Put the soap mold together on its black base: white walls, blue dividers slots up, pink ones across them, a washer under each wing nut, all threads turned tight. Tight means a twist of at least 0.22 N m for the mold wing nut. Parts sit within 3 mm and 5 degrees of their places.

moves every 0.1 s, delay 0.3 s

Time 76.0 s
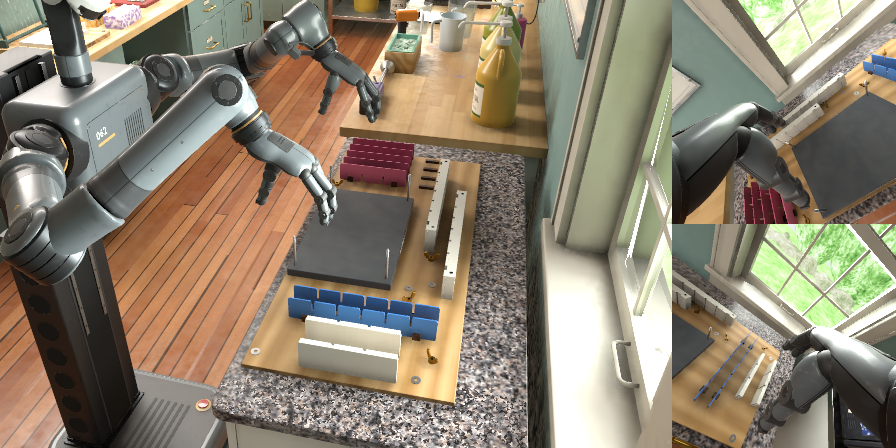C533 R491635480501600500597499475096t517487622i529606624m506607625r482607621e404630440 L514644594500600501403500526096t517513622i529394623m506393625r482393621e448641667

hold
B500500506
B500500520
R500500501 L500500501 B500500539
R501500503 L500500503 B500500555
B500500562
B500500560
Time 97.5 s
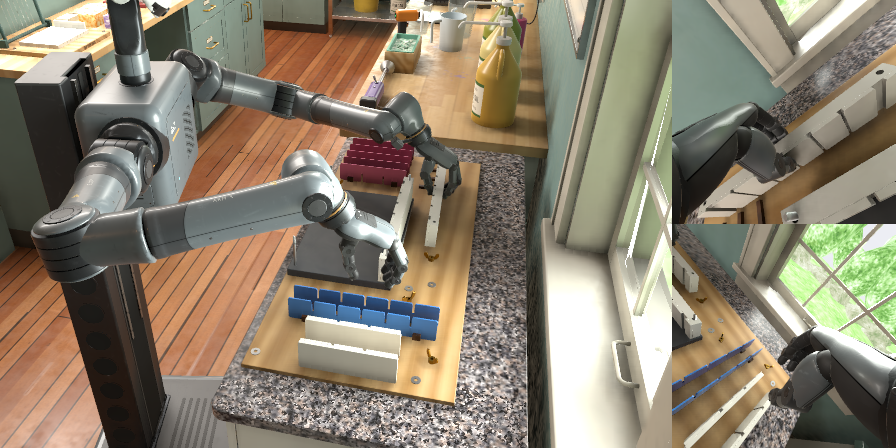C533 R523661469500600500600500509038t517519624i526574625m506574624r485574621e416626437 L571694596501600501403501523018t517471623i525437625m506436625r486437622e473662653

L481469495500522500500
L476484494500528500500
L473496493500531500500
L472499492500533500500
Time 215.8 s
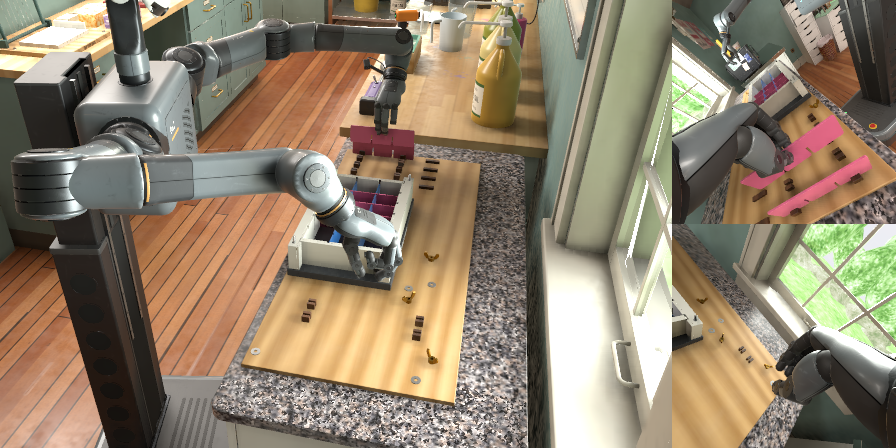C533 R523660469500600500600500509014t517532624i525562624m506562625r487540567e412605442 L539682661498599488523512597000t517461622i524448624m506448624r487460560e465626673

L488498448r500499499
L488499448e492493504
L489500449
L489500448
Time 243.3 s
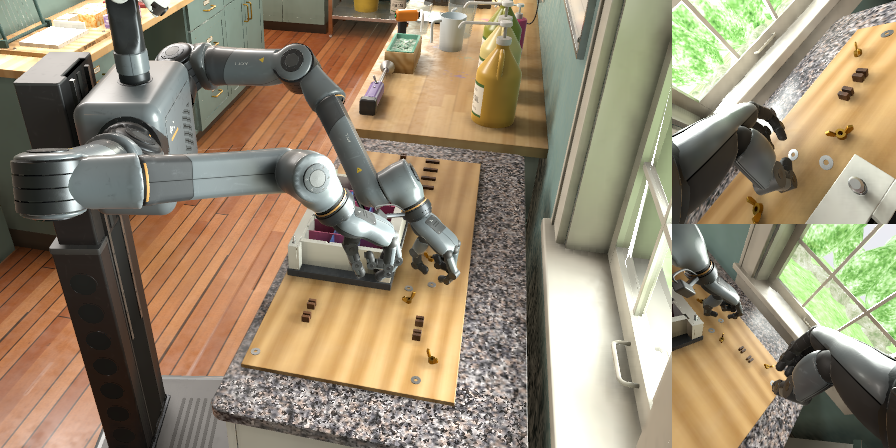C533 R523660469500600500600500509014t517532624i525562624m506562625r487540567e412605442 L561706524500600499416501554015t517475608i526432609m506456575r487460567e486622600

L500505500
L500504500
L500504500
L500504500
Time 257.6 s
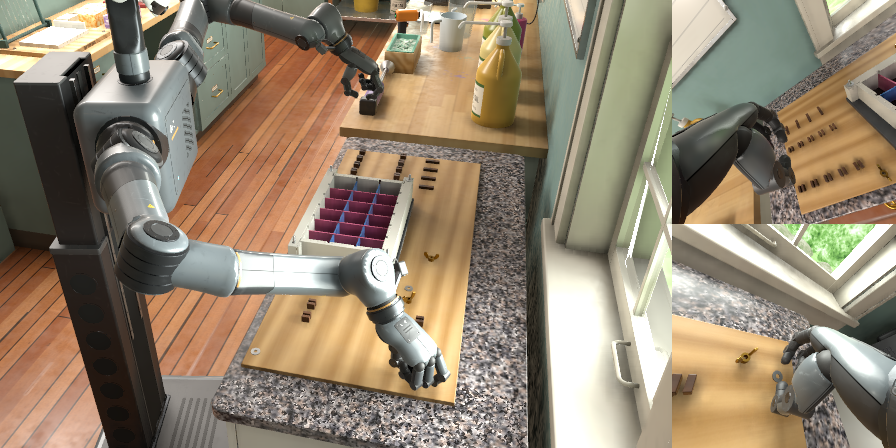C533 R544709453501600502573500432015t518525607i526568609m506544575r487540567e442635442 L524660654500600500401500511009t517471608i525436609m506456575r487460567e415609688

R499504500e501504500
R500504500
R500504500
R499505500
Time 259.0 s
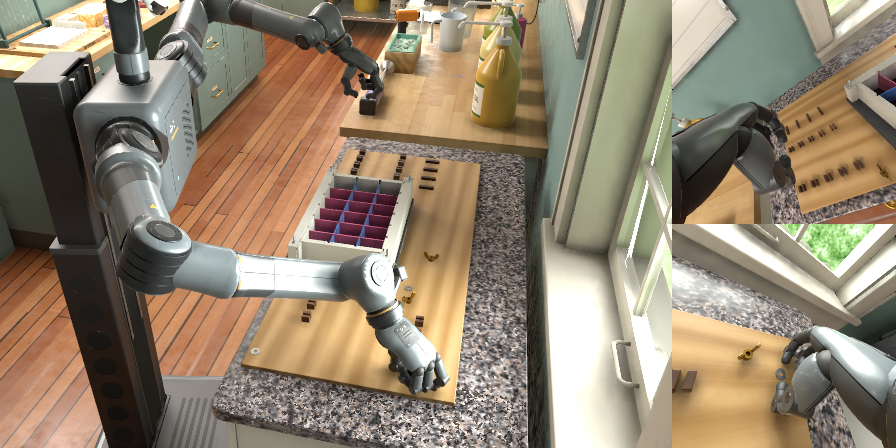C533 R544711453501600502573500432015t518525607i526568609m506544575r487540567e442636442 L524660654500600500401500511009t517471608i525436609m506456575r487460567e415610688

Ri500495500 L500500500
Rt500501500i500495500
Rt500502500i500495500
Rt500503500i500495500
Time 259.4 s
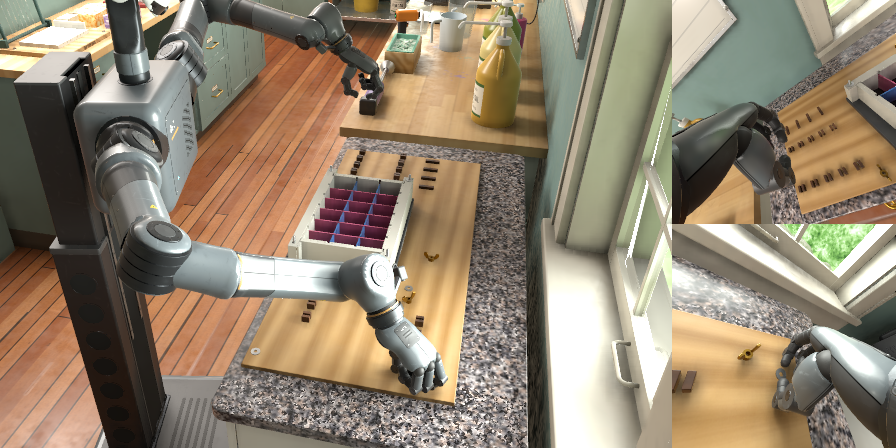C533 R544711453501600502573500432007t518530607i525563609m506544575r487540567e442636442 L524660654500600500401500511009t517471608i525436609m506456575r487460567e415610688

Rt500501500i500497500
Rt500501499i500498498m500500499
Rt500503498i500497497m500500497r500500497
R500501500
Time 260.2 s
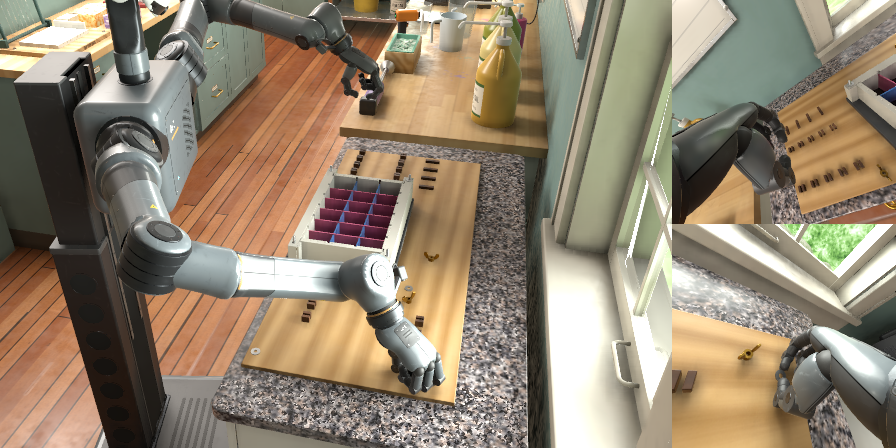C533 R544711453501600502573500432004t517530608i525557609m506544573r487540564e442636442 L524660654500600500401500511009t517471608i525436609m506456575r487460567e415610688

hold
Rm500500497r500501498
hold
hold
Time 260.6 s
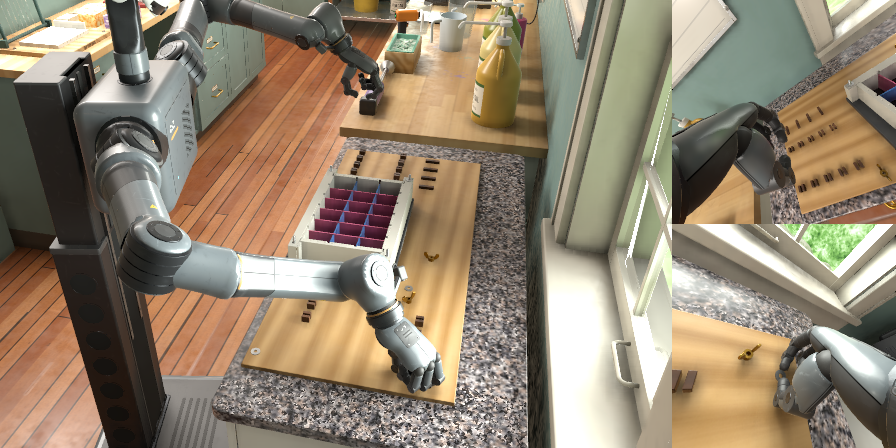C533 R544711453501600502573500432004t517530608i525557609m506544569r487540561e442636442 L524660654500600500401500511009t517471608i525436609m506456575r487460567e415609688

R500497500m500501498r500501499
R500493500
R500490500
R500488500
R500479500
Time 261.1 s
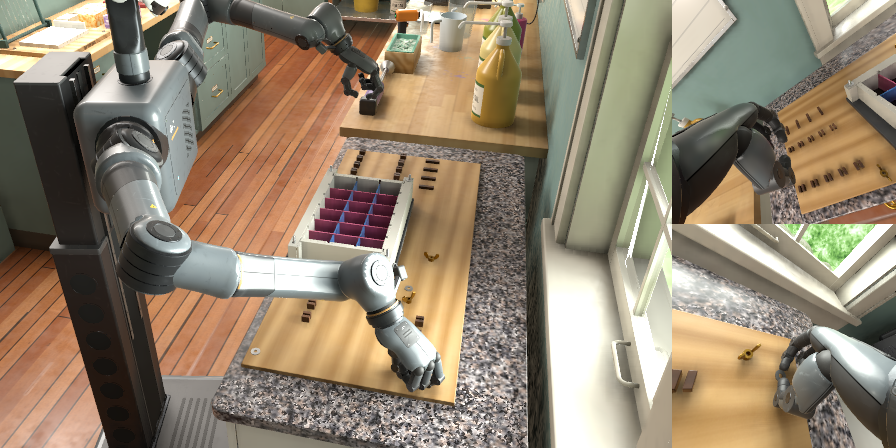C533 R544710453501600502573501432004t517530608i525557609m506545565r487542559e442636442 L524660654500600500401500511009t517471608i525436609m506456575r487460567e415610688

R500467499
R500456500
R500451502
R499454512499500500500
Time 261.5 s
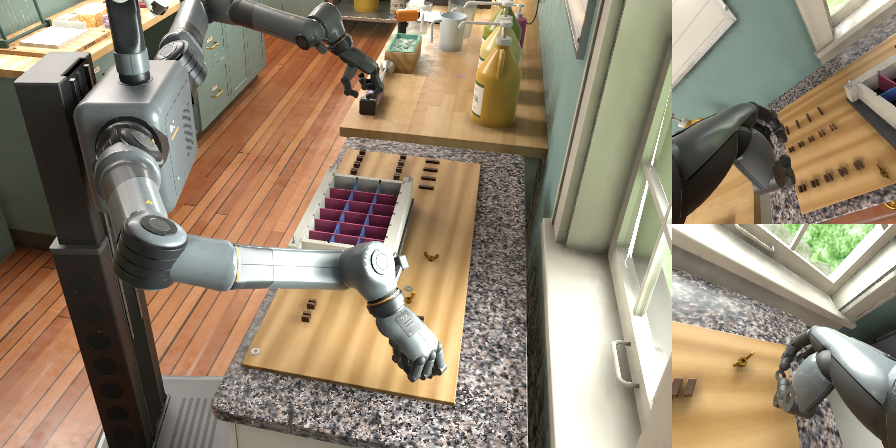C533 R544703453501600502573500432004t517530608i525557609m506545565r487542558e441633442 L524660654500600500401500511009t517471608i525436609m506456575r487460567e415610688

R497461524498500499500
R495478538498500498500
R494492548497500497500e510501503
R493500553497500497500e518506507
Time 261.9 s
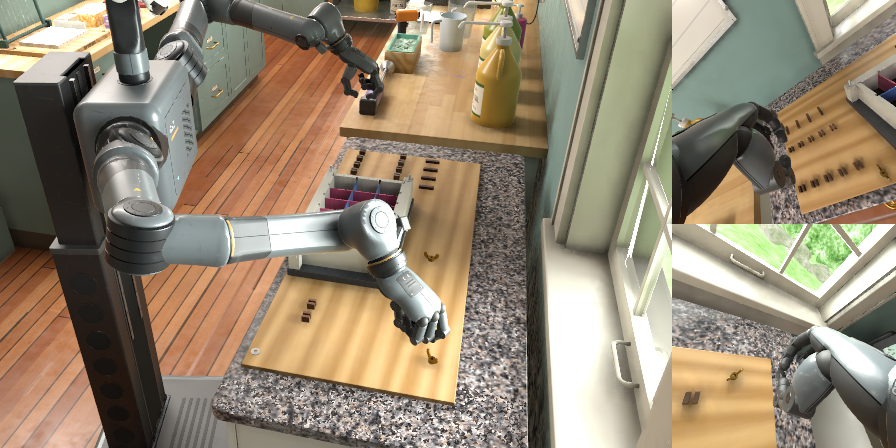C533 R544684457502600501573499432004t517530608i525557609m506545565r487542558e439626441 L524660654500600500401500511009t517471608i525436609m506456575r487460567e415609688

R493501554497500497500e520510507
R492501553497500497500e523512510
R493500553496500497500
R493500553496500498500
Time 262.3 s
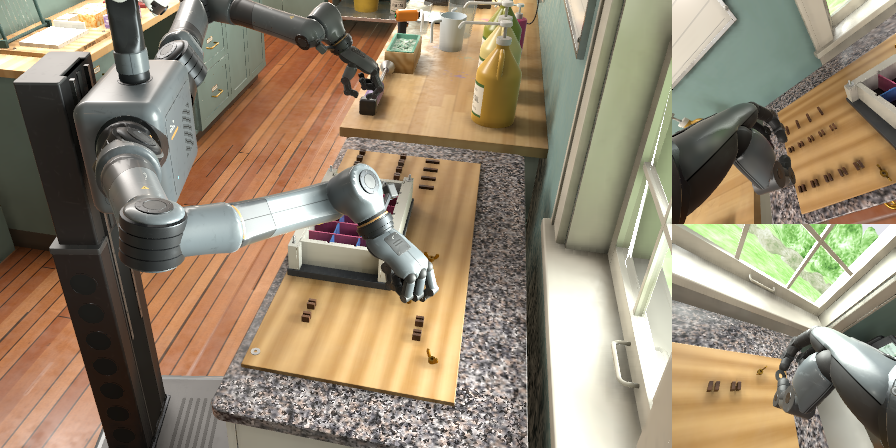C533 R541680477506600497573493432004t517530608i525557609m506545565r487542558e443626443 L524660654500600500401500511009t517471608i525436609m506456575r487460567e415609688

R493500554497500497500
R492501553497499497500
R493502550497499497500e531513527
R495508536498500498500e524509523
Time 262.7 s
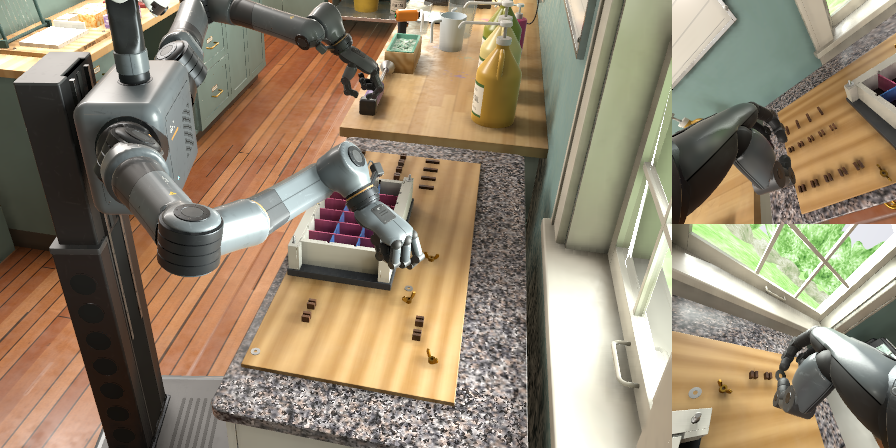C533 R538680499511599491573486433004t517530608i525557609m506545565r487542558e455632448 L524660654500600500401500511009t517471608i525436609m506456575r487460567e415610688

R497512522
R498510510500500500500
hold
hold
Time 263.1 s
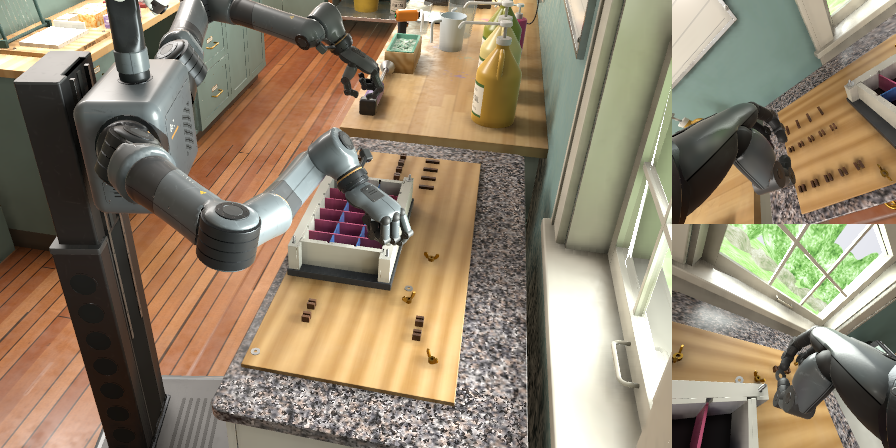C533 R535682518515598487572481433004t517530608i525557609m506545565r487542558e467638459 L524660654500600500401500511009t517471608i525436609m506456575r487460567e415609688

hold
hold
hold
hold
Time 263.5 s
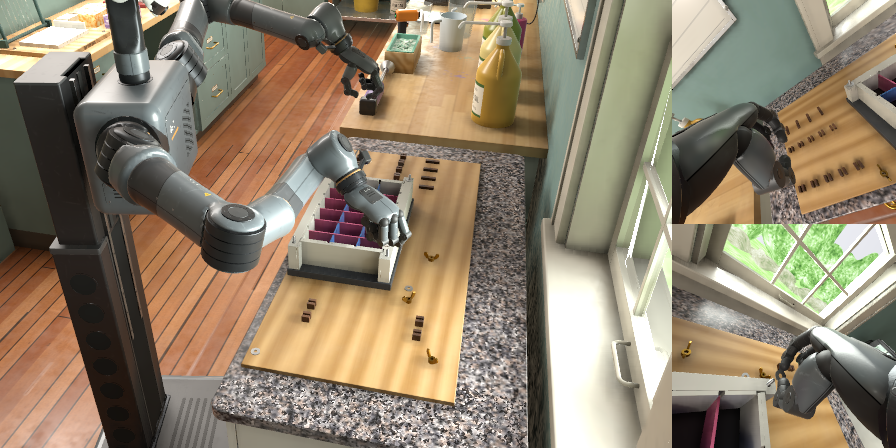C533 R535684519515598488572481433004t517530608i525557609m506545565r487542558e468640460 L524660654500600500401500511009t517471608i525436609m506456575r487460567e415609688

hold
R499501500
R499503501500500499500
R499505502
R500505502
R500505501
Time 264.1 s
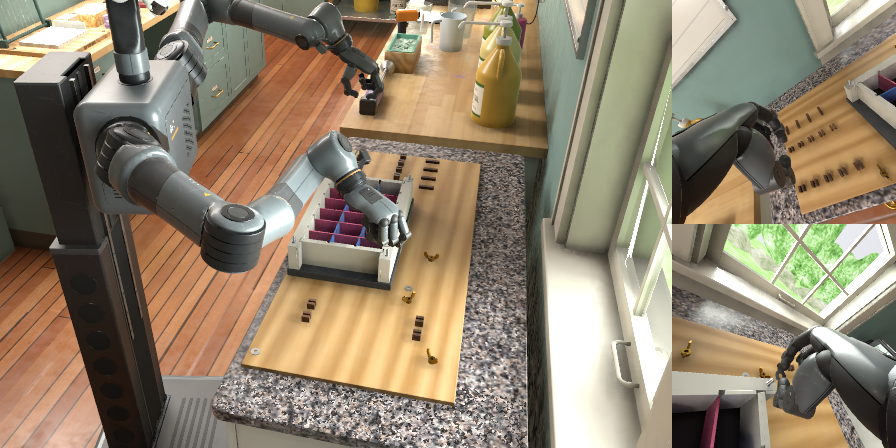C533 R534684519515598488572481433004t517530608i525557609m506545565r487542558e468640460 L524660654500600500401500511009t517471608i525436609m506456575r487460567e415609688

R499504501
R499504501
R500503501
R501502500
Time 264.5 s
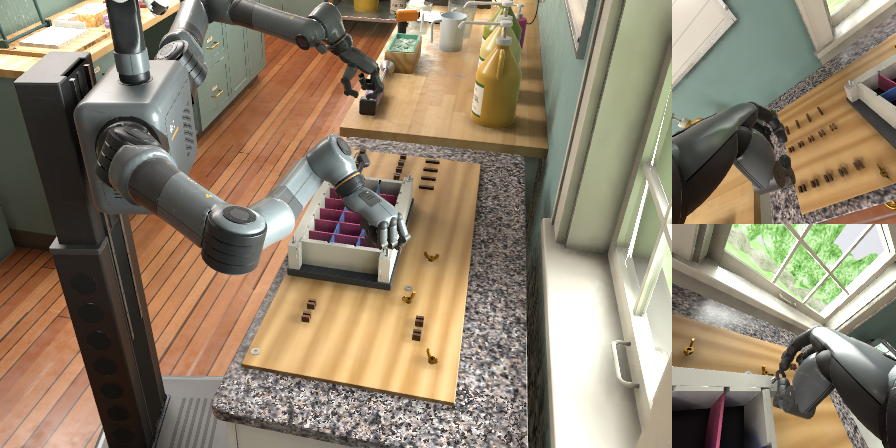C533 R534686520515598488572480433004t517530608i525557609m506545565r487542558e468641461 L525660654500600500401500511009t517471608i525436609m506456575r487460567e415609688

R501501499
R501501498
R502501498
R501502499501500502500
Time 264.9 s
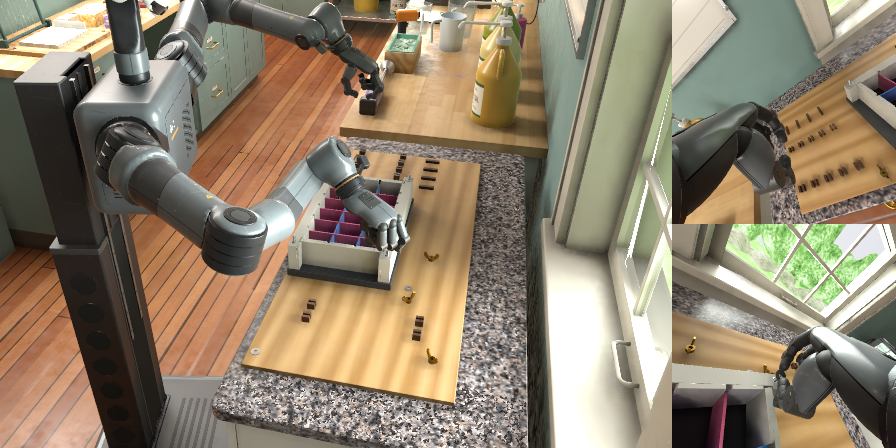C533 R534687520515598488572480434004t517530608i525557609m506545565r487542558e468641461 L524660654500600500401500511009t517471608i525436609m506456575r487460567e415609688

R500503500503500503500
R500504500505500504500
R500504500505500505500
R500504499505500505500
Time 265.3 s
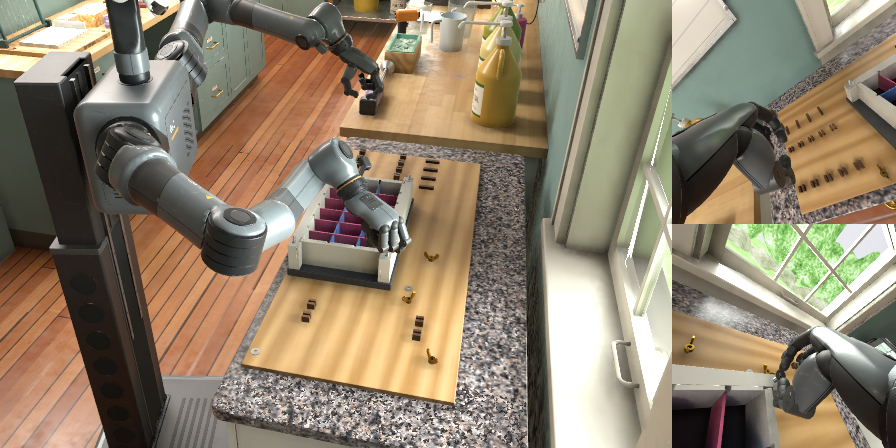C533 R535688520514598489572482433004t517530608i525557609m506545565r487542558e468642461 L525660654500600500401500511009t517471608i525436609m506456575r487460567e415610688

R500504499505500505500
R500504499504500505500
R500504500504500504500
R500502500503500503500
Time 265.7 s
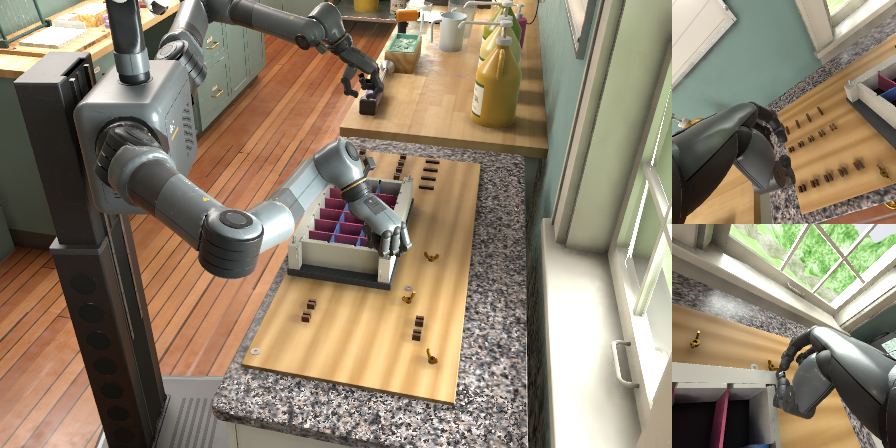C533 R535690520507600496573492432004t517530608i525557609m506545565r487542558e467642460 L524660654500600500401500511009t517471608i525436609m506456575r487460567e415609688

hold
R500500500
hold
Rt501504499i500496498
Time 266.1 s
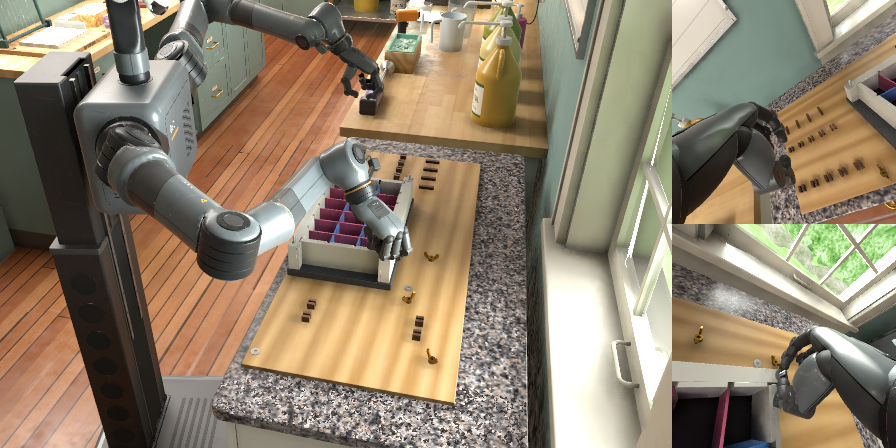C533 R535691520501600501573500432004t517530608i525557609m506545565r487542558e466642459 L524660654500600500401500511009t517471608i525436609m506456575r487460567e415610688

Rt500501500i500499500
R500499500t500499500i500501500
R500498500t500498500i500502500
Rt500497500i500503500
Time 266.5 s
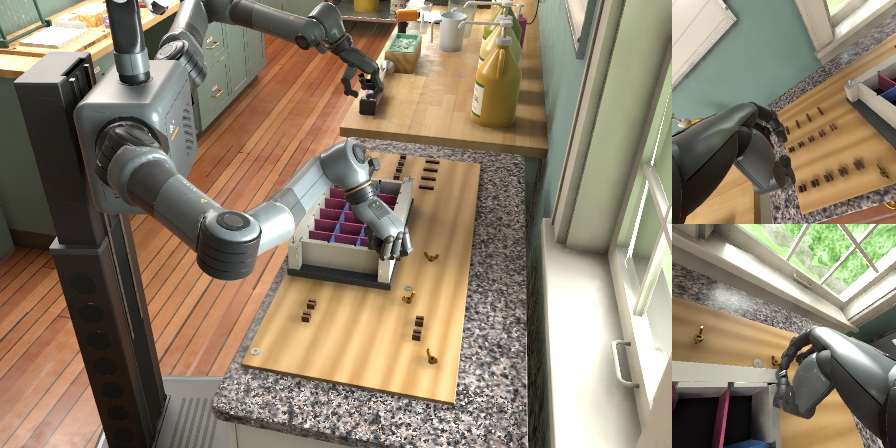C533 R535691520501600501574500432004t517530608i525557609m506545565r487542558e466642459 L524660654500600500401500511009t517471608i525436609m506456575r487460567e415610688

R500498500t500494501i501508500m500499504r500499503
R500496500t500494500i501510500m500499507r500499505
R500486500t500497500m500499507r500499506
R500475500500498500500m500500505r500499505e501486499
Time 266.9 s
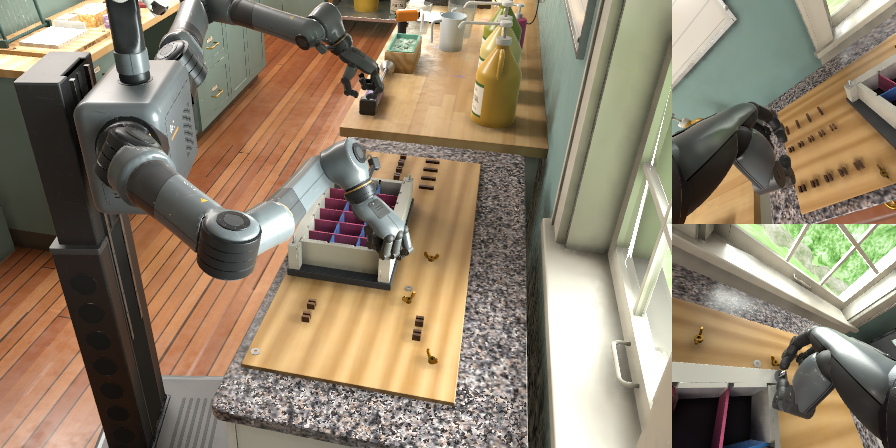C533 R535691520501600501574500432007t517528608i525559610m506545565r487542558e466642459 L524660654500600500401500511009t517471608i525436609m506456575r487460567e415610688

R503470499500489500500t500501500m500500503
R507472499500480500500m500500502r500500502
R509483499499474500500r500500501
R510493499500471500500m500500501
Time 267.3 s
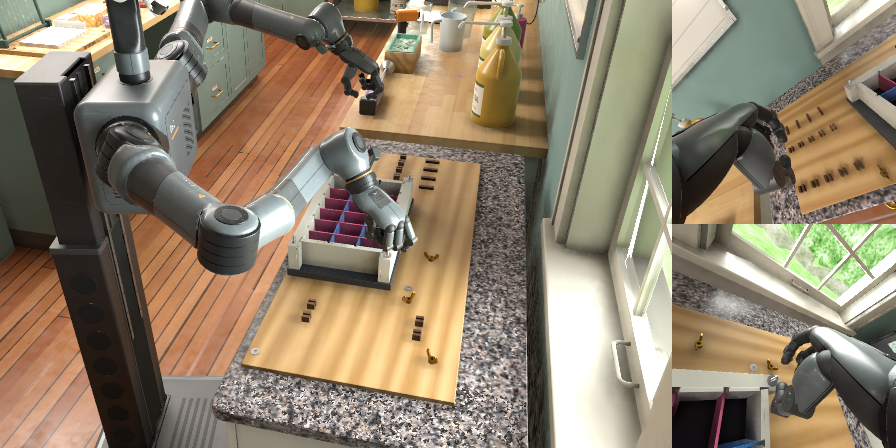C533 R535683520501600501576500435015t517524608i526568610m506544573r487540565e467639459 L525660654500600500401500511009t517471608i525436609m506456575r487460567e415609688

R510499498500469500500
R510500498500469500500
R510501498500469500500
R510501499500470500500e489492492
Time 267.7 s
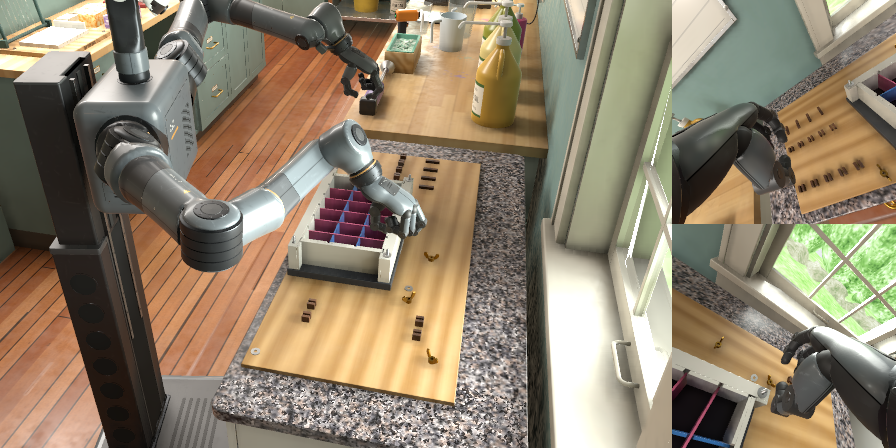C533 R539677520501600500595499469015t517524608i526568610m506544574r487540566e461634454 L524660654500600500401500511009t517471608i525436609m506456575r487460567e415609688

R510500499501470500500
R511500499501469500500
R510503499500469499500
R510509499500471499500
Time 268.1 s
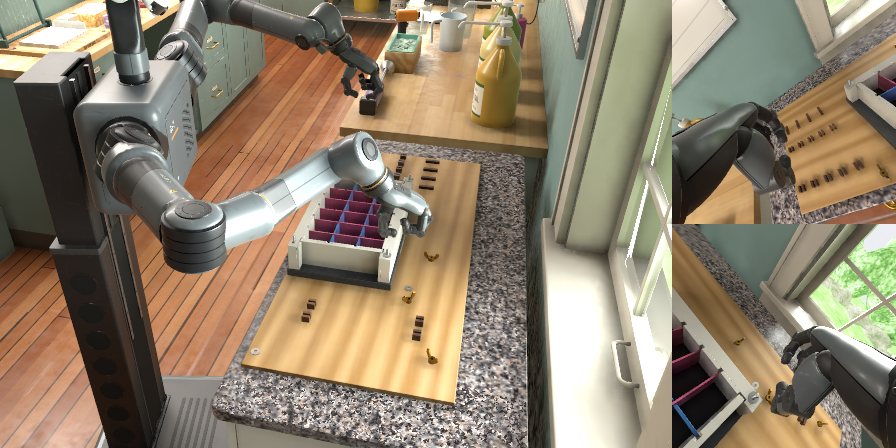C533 R543677519501600499599499514015t517524608i526568610m506544575r487540566e456631449 L524660654500600500401500511009t517471608i525436609m506456575r487460567e415610688

R507525499500478500500
R504540499500487500500
R501550499500493500500
R500549499e502518503
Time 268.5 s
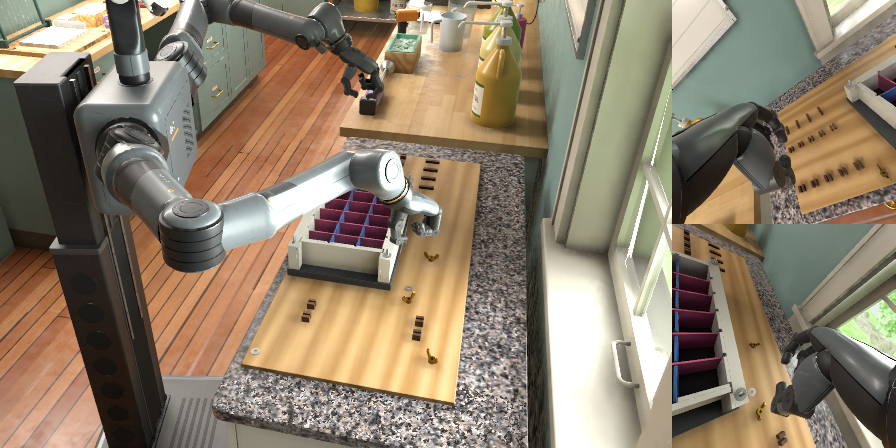C533 R547680519501600500584499554015t517524608i526568610m506544575r487540566e456631449 L524660654500600500401500511009t517471608i525436609m506456575r487460567e415610688

R499540500
R500526500
R500514500
hold
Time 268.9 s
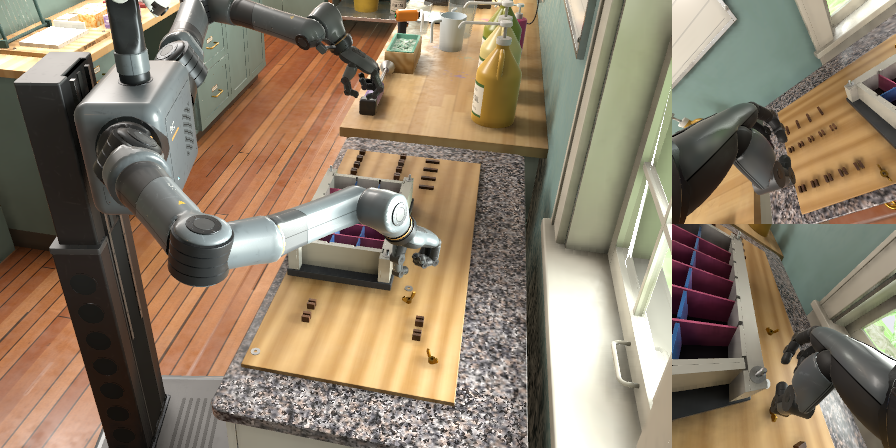C533 R548700519501600500579499562015t517524608i526568610m506544575r487540566e457638451 L525660654500600500401500511009t517471608i525436609m506456575r487460567e415610688

R499500500
hold
hold
hold
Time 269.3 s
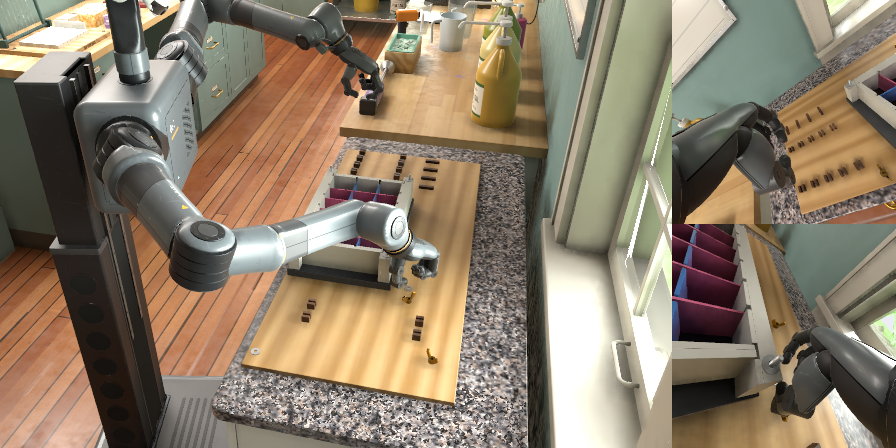C533 R548705519501600500579499561015t517524608i526568610m506544575r487540566e458641451 L524660654500600500401500511009t517471608i525436609m506456575r487460567e415609688

hold
R500501500
R500503500
R500504499500501500500
R501505499
R501505499
R500505499
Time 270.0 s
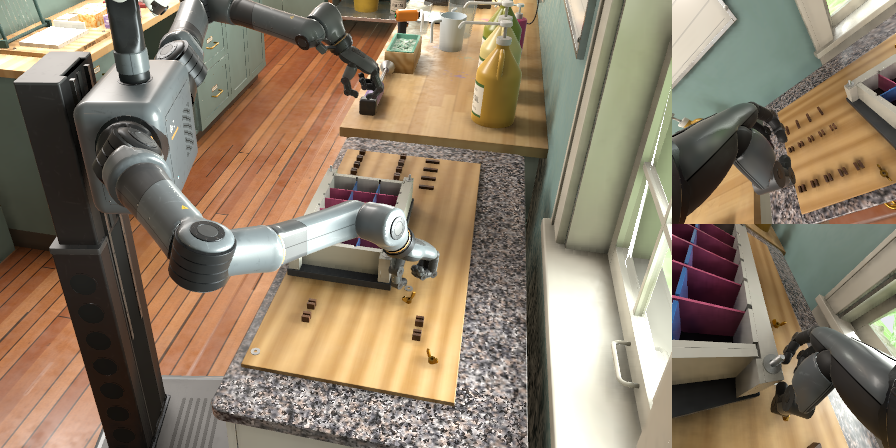C533 R548706519501600500579499561015t517524608i526568610m506544575r487540566e457642451 L524660654500600500401500511009t517471608i525436609m506456575r487460567e415609688

R500504499
R500504500
R500505500
R499505500
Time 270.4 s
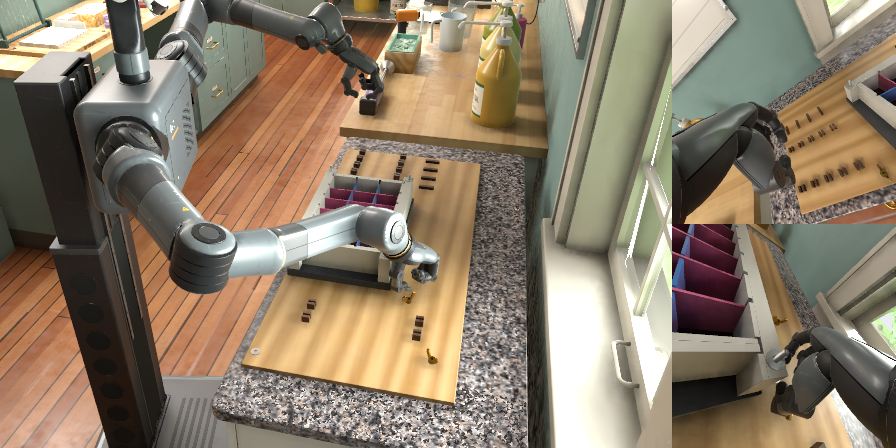C533 R548708518501600500579499561015t517524608i526568610m506544575r487540566e457643451 L525660654500600500401500511009t517471608i525436609m506456575r487460567e415609688

R499505500
R500504500
R500504500
R500504500
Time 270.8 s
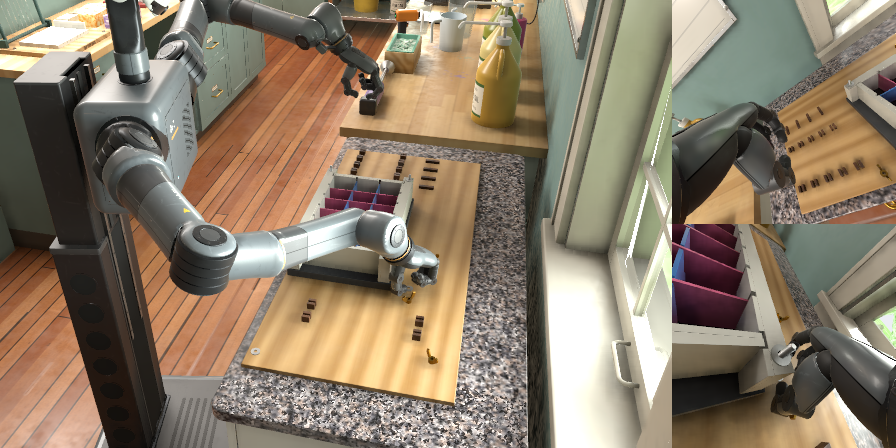C533 R548710518501600500580499561015t517524608i526568610m506544575r487540566e458644452 L524660654500600500401500511009t517471608i525436609m506456575r487460567e415609688

R500504500
R500500500
hold
hold
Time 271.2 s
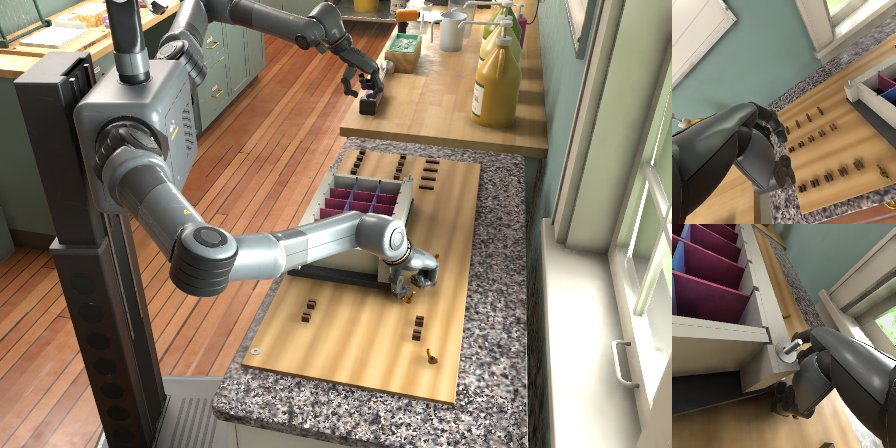C533 R548711518501600500580499561015t517524608i526568609m506544575r487540566e458644452 L524660654500600500401500511009t517471608i525436609m506456575r487460567e415609688

hold
hold
hold
Rt500505500i500495500
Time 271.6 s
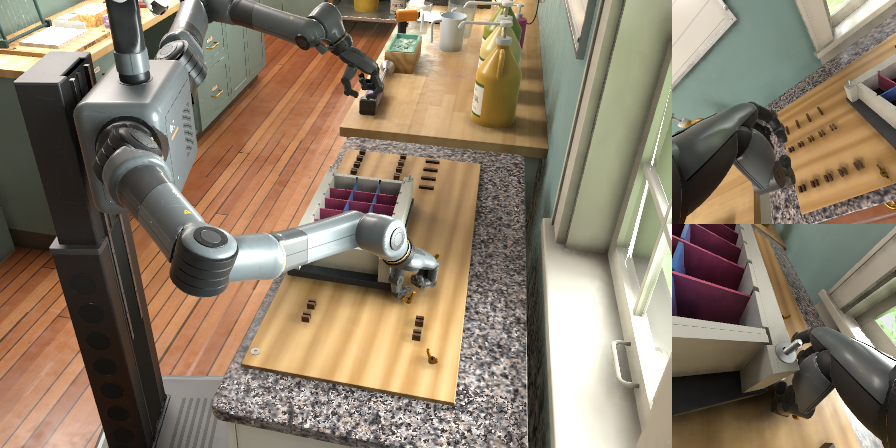C533 R548711518501600500580499561015t517525608i526568609m506544575r487540566e458644452 L524660654500600500401500511009t517471608i525436609m506456575r487460567e415609688

hold
R500501500i500495500
Ri499495500
Rt500501500i500495500
R499501499t500501500i500495500
Rt500502500i500495500
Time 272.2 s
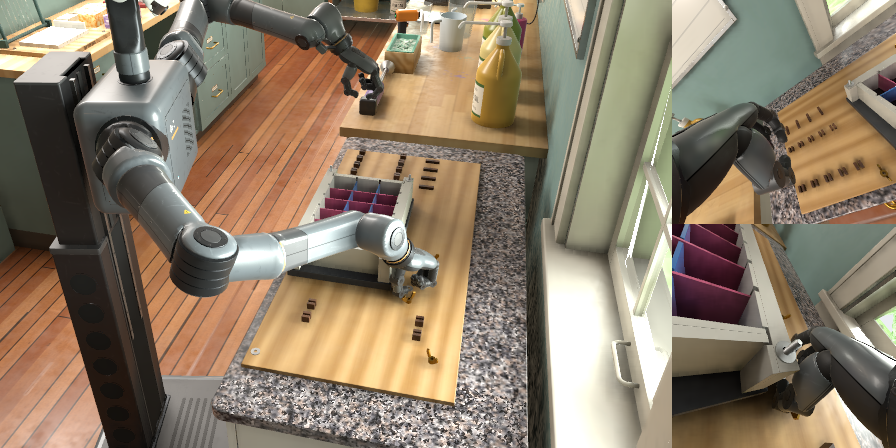C533 R549711518501600500579499561008t517529608i525563609m506544575r487540566e458645452 L524660654500600500401500511009t517471608i525436609m506456575r487460567e415609688

R500502500t500503500i500495500
Rt500499500i500499500
R500502500500500501500t500502499i500498498m500500499r500500499
Rt501503498i500497497m500500497r500500497
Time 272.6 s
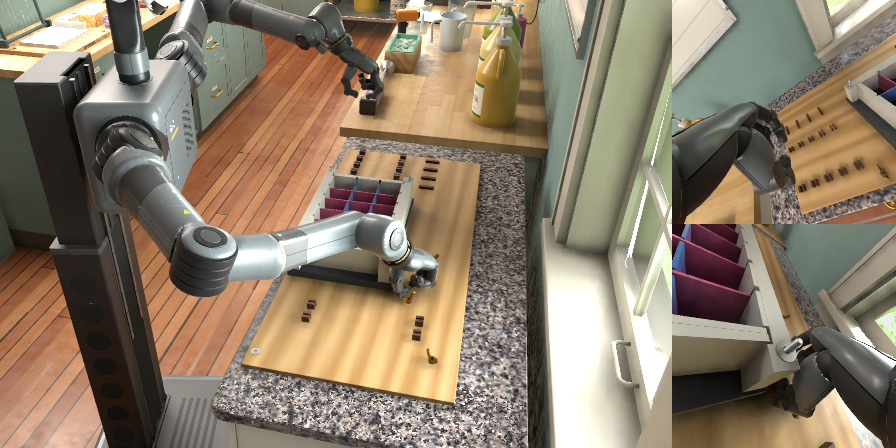C533 R548711518501600500579499561003t517531608i525558609m506544575r487540566e457644452 L524660654500600500401500511009t517471608i525436609m506456575r487460567e415609688

R500501500t501505499i500496498
Rm500500497r500500497
Rm500500497r500500497
hold
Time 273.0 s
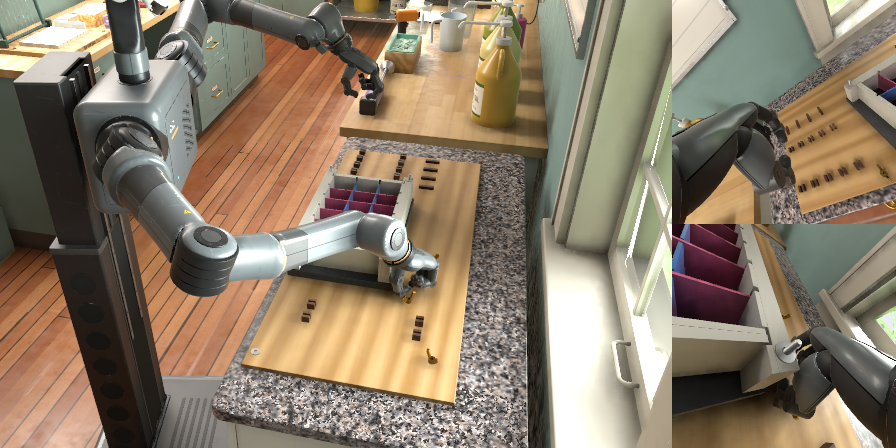C533 R548711518500600500580499561004t517530607i525557609m506544574r487540565e458644452 L524660654500600500401500511009t517471608i525436609m506456575r487460567e415609688

Rm500500497r500500497
hold
R500499500t500504498m500500497r500501498
R500495500
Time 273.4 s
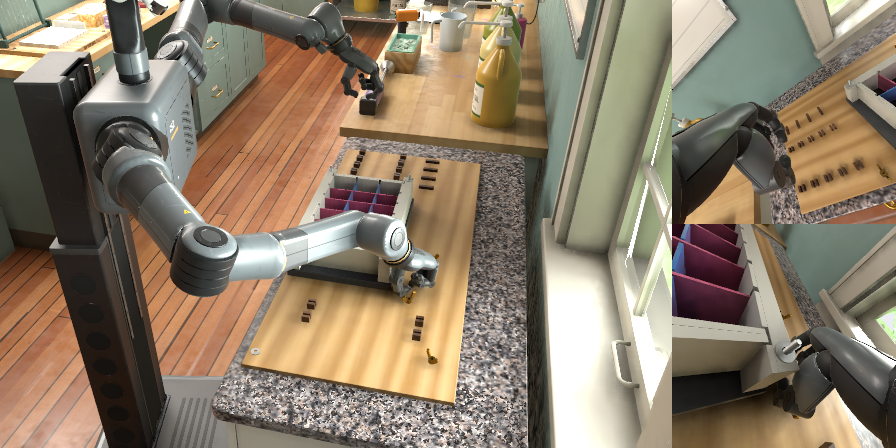C533 R548711518500600500580500561003t517531608i525557609m506544569r487540561e458644452 L524660654500600500401500511009t517471608i525436609m506456575r487460567e415609688

R500492500
R500490500m500501498r500501499
R500484499
R500473499
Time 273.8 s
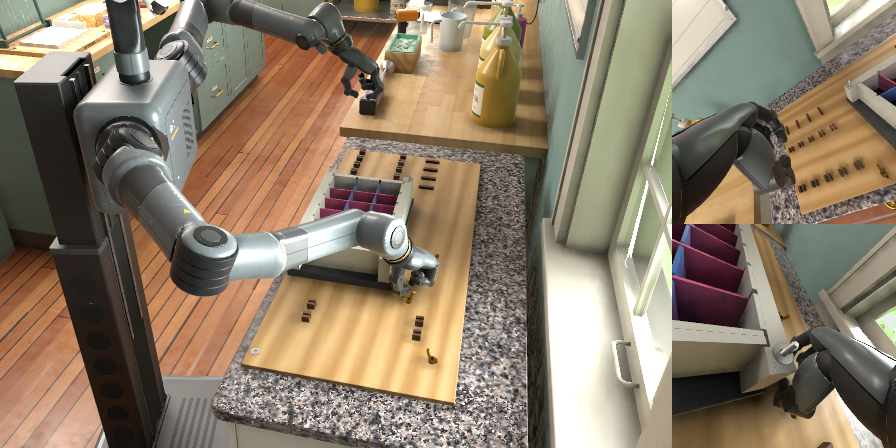C533 R548710518500600500579500561003t517531608i525557609m506544566r487541559e458644452 L525660654500600500401500511009t517471608i525436609m506456575r487460567e415609688

R500461500
R500452500
R498451506
R493457517501500499500
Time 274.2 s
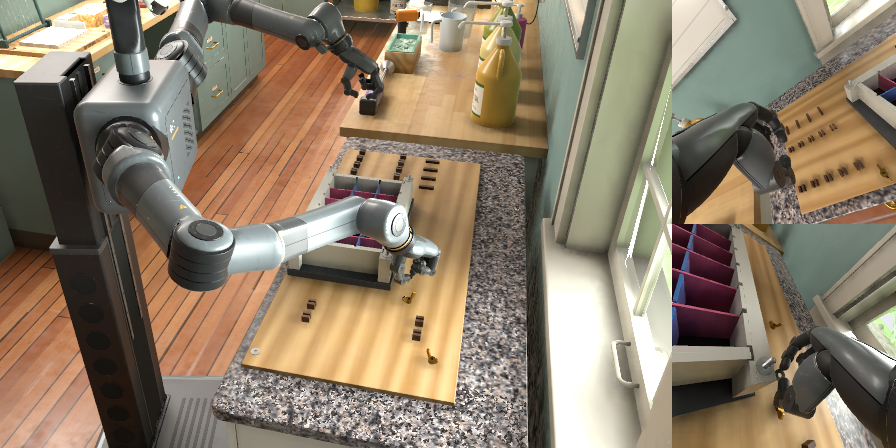C533 R548701518501600500580499561004t517531608i525557609m506545565r487542558e457641451 L525660654500600500401500511009t517471608i525436609m506456575r487460567e415609688

R487471530e502488501
R482486540502500498500e507497505
R479496547502500498500e508506506
R477500549502500498500e511511509
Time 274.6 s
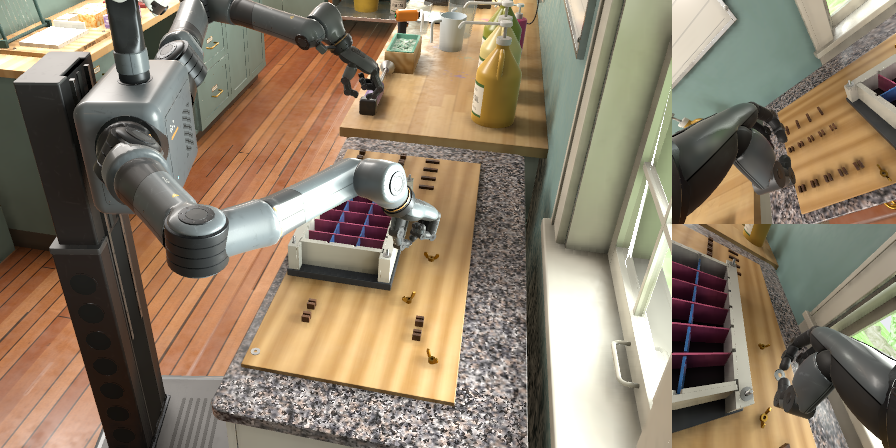C533 R546682523502600501580498561004t517531608i525557609m506545565r487542558e457634450 L524660654500600500401500511009t517471608i525436609m506456575r487460567e415609688

R478501549502500498500e514513512
R479500549502500497500e516511514
R478501548502500497500
R478499549502500498500
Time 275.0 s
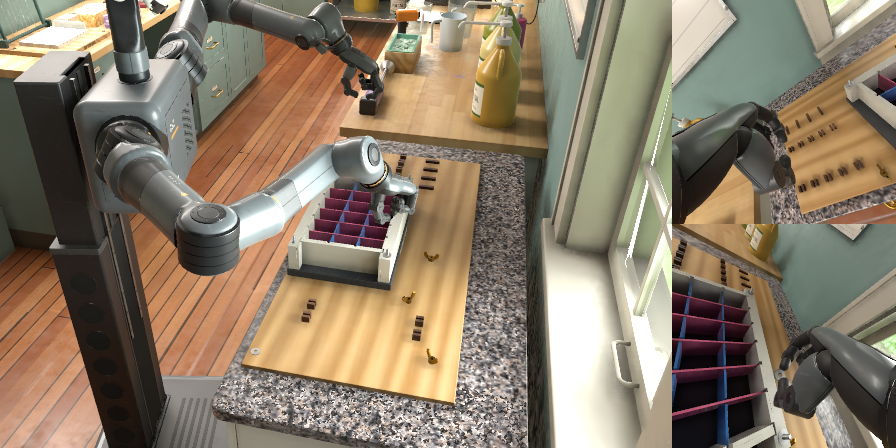C533 R537680542505600503579494560004t517531608i525557609m506545565r487542558e460635453 L524660654500600500401500511009t517471608i525436609m506456575r487460567e415609688

R478499549502500498500
R478500548502500497500
R477500549502500497500
R477500549502500498500
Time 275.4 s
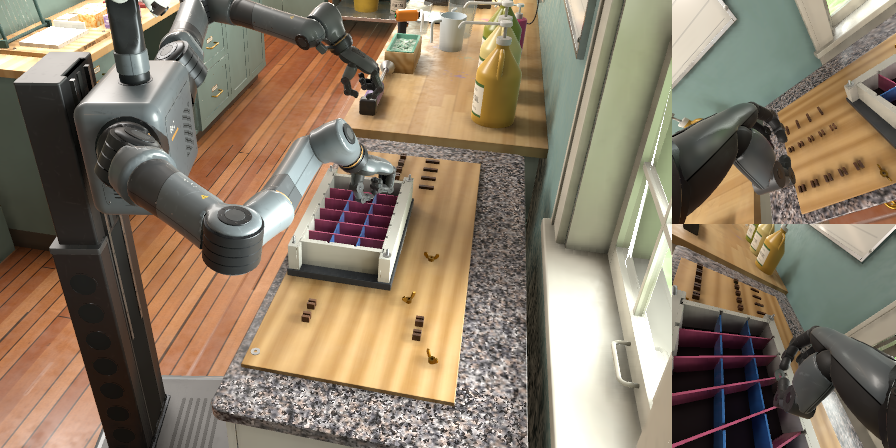C533 R528680563508599506579490560004t517531608i525557609m506545565r487542558e468640460 L524660654500600500401500511009t517471608i525436609m506456575r487460567e415610688

R478500548502500498500e519508537
R478500548502500497500
R479500548502500497500
R478500548502499497500
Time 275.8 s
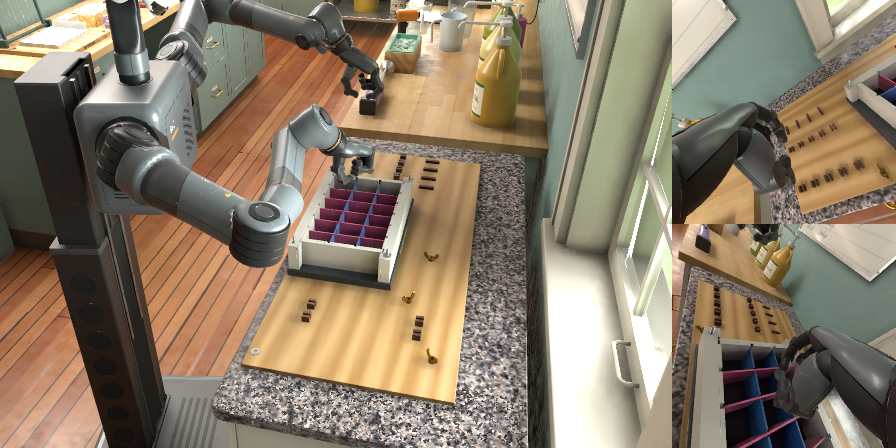C533 R518680584512599509579485559004t517531608i525557609m506545565r487542558e477647474 L524660654500600500401500511009t517471608i525436609m506456575r487460567e415610688

R481503540502499498500
R487509528502500499500
R493510515e502503514
Re501500505
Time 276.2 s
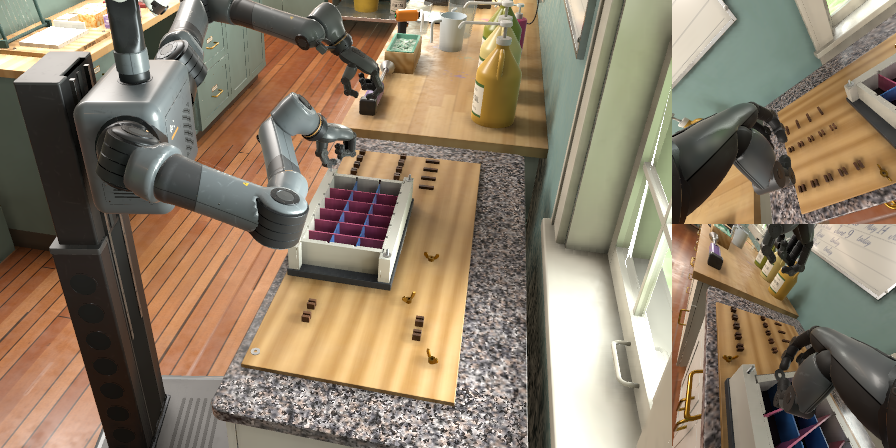C533 R509680605516598512578481559004t517531608i525557609m506545565r487542558e483650492 L524660654500600500401500511009t517471608i525436609m506456575r487460567e415609688

hold
R500500499500500500500
hold
hold
